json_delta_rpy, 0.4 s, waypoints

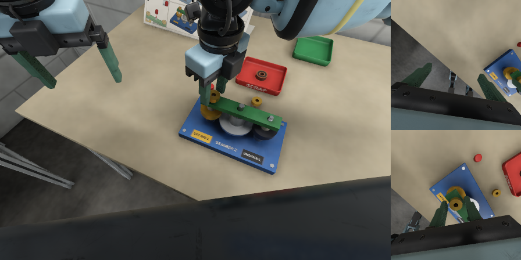R 459 -80 119, 0 -1 -100, 60 -80 1, 40. L 469 165 185, 0 0 -100, 0 -100 0, 110. Camera 199 -8 415, 50 -6 -86, -13 -99 0

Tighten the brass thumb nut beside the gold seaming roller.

{"right": {"position": {"x": -1.0, "y": -0.1, "z": -0.3}, "rotation": {"roll": 0.1, "pitch": 0.4, "yaw": 51.4}}, "left": {"position": {"x": 0.0, "y": -0.2, "z": 0.4}}}
